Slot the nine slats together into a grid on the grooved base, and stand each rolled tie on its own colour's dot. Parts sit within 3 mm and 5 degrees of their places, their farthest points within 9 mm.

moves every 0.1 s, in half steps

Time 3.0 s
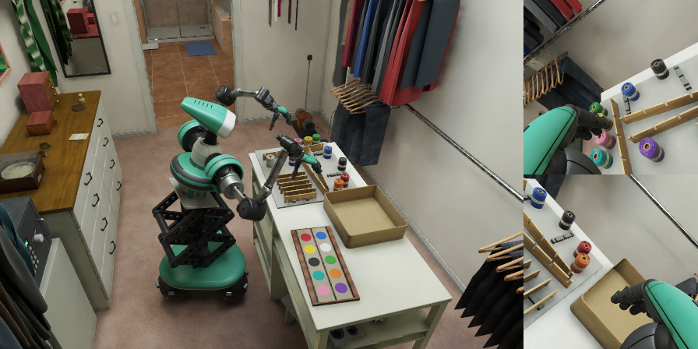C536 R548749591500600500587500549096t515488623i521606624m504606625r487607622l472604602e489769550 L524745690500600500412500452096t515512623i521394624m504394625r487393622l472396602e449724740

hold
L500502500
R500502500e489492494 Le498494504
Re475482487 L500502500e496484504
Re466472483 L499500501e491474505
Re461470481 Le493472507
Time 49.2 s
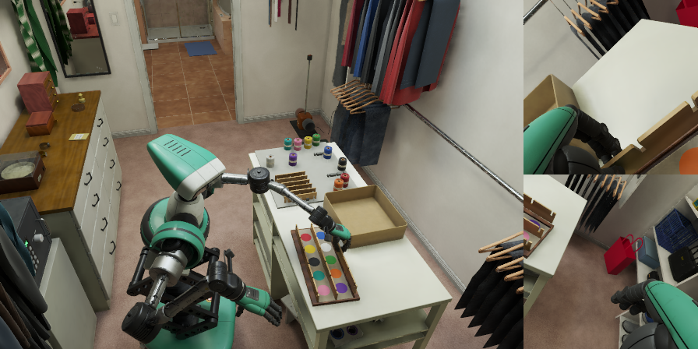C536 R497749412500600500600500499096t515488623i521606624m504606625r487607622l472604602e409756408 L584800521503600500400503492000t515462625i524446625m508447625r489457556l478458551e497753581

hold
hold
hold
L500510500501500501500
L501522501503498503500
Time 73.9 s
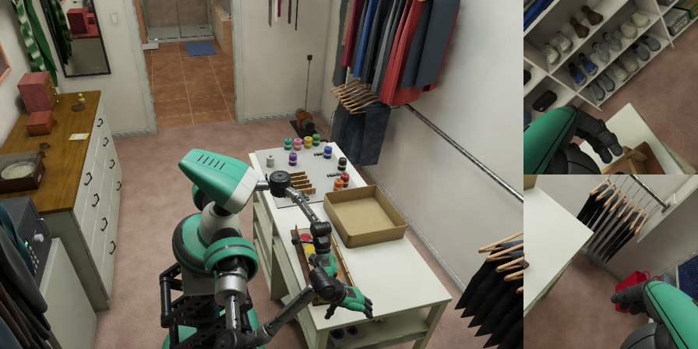C536 R563749414500600500597500525096t515488623i521606624m504606625r487607622l472604602e480756388 L555795475501600505484495599016t515469624i523437626m506438626r490460566l479461559e520752573

L496472579
L493484606499498496500
L494490616
L493496619500500497500e463506606
L493498619500500497500e455506602
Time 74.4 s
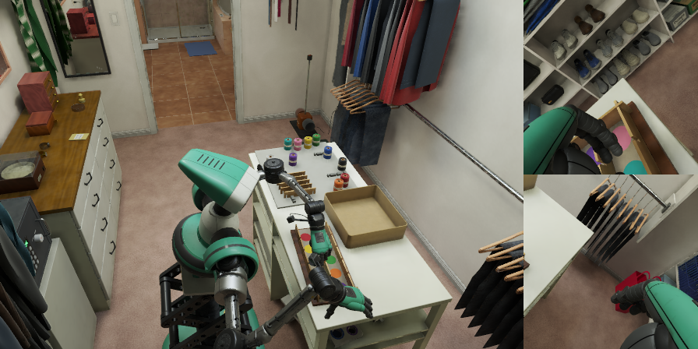C536 R563749414500600500597500525096t515488623i521606624m504606625r487607622l472604602e480756388 L554792503505600504483497599016t515469624i523437626m506437626r490460566l479461559e514752597

L492500617499498496500e448508598
L493500619499498496500e441512590
L492500620499500496500e434514586
L492500620500500494500e429512580
L493502619500498494500e427512571
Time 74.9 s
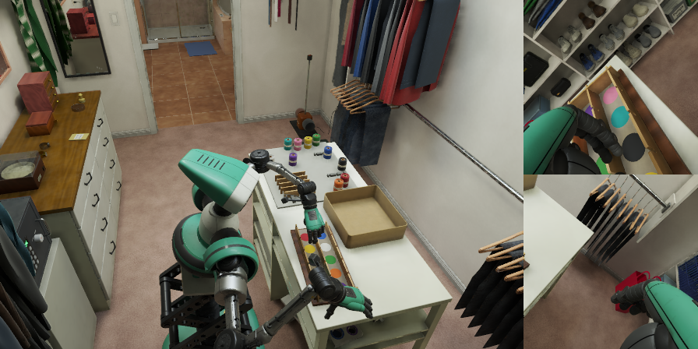C536 R563749414500600500597500525096t515488623i521606624m504606625r487607622l472604602e480756388 L552792533510599502482499598016t515469624i523437626m506437626r490460566l479461559e498755621

L493500619499498496500e423512564
L493500619499498496500e420510555
L493502619500500494500e419508548
L493500619500500494500
L493502619499498496500
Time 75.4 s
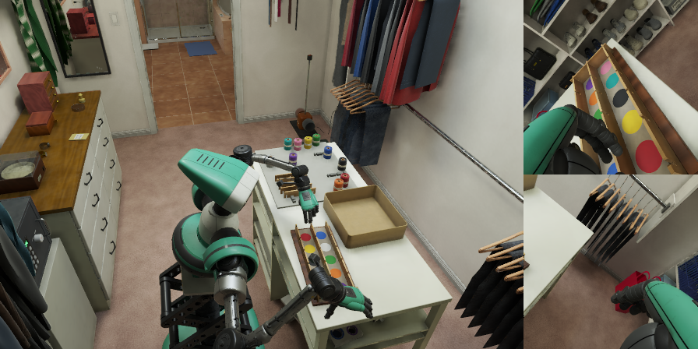C536 R563749414500600500597500525096t515488623i521606624m504606625r487607622l472604602e479756388 L551792564515599501481502598016t515469624i523437626m506437626r490460566l479461559e477757635

L495500617499498496500
L495500617500498494500
L492500617500498494500
L492500617499498496500
L495500617499498496500
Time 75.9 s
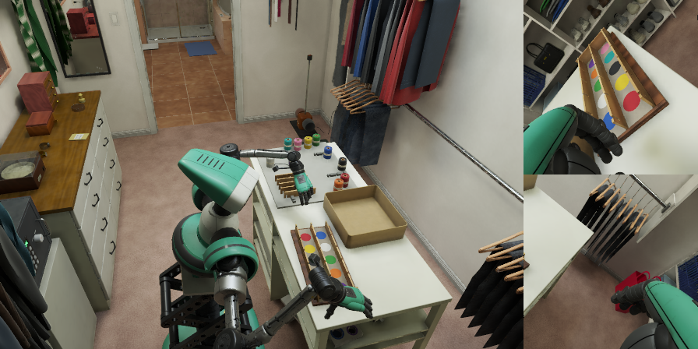C536 R563749414500600500597500525096t515488623i521606624m504606625r487607622l472604602e479756388 L549792594520598500479504598016t515469624i523437626m506437626r490460566l479461559e459758640

L495504617
L494506616502500496500e474492504
L492510614500500494500
L493512606
L494518589500498497500
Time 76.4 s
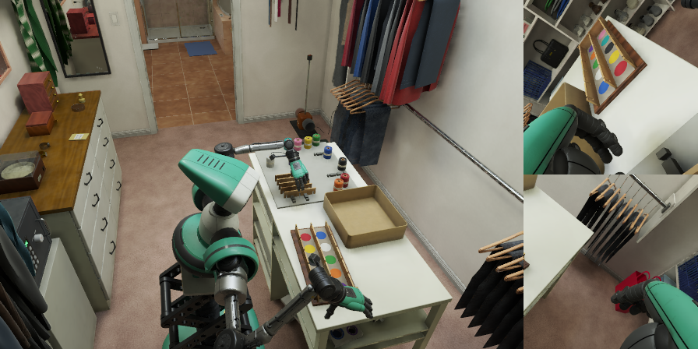C536 R563749414500600500597500525096t515488623i521606624m504606625r487607622l472604602e480756388 L548795623524597499479506598016t515469624i523437626m506437626r490460566l479461559e452758641

L497524559
L500526533
L501518510
hold
L500500500
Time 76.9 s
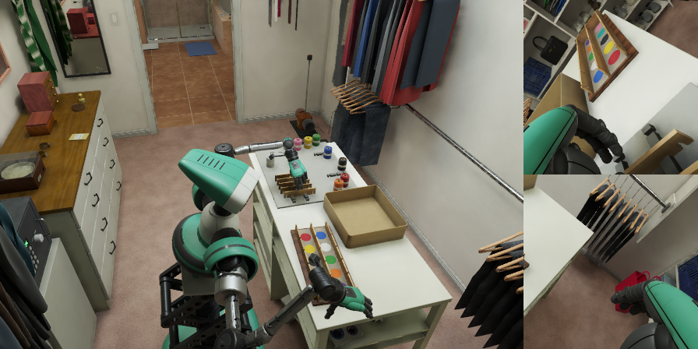C536 R563749414500600500597500525096t515488623i521606624m504606625r487607622l472604602e480756388 L548799630525597500478506597016t515469624i523437626m506437626r490460566l479461559e452759641

hold
L500500500
L500506500
L500514500
L500522500
L500526500
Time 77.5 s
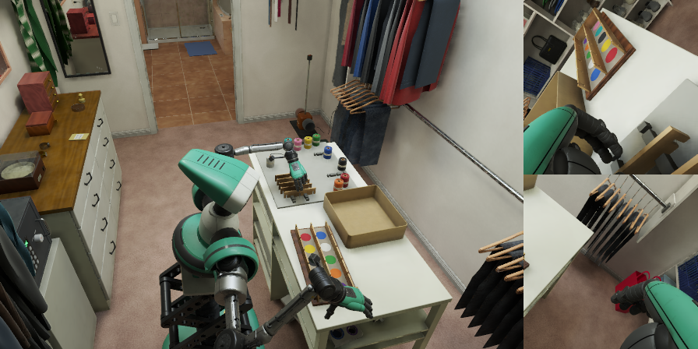C536 R563749414500600500597500525096t515488623i521606624m504606625r487607622l472604602e480756388 L548802630525597500478505597016t515469624i523437626m506437626r490460566l479461559e452759641

L500528500
L500526500
L500520500
L500512500
L500506500
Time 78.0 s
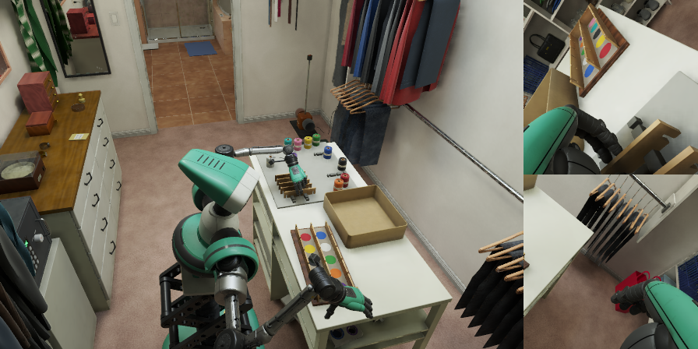C536 R563749414500600500597500525096t515488623i521606624m504606625r487607622l472604602e480756388 L548807630525597500478505597016t515469624i523437626m506437626r490460566l479461559e452761641

hold
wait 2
Lt500495500i500506500m500506500
hold
Lt500495500i500507499m500506499
Lt500495500i500507499m500506499
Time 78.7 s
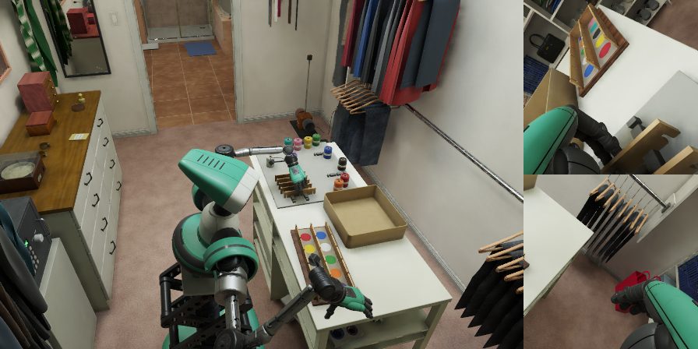C536 R563749414500600500597500525096t515488623i521606624m504606625r487607622l472604602e480756388 L548808630525597500478505597006t515464624i523443626m506443625r490460566l479461559e452761641

Lt500496500i500506500m500505500
Lt500501500i500501500m500505500
Lt501494498i499502499m500501499
Lt501488496i499504498m500502498r500500497l500499498
Lt502483494i499506497m499504497l501500497
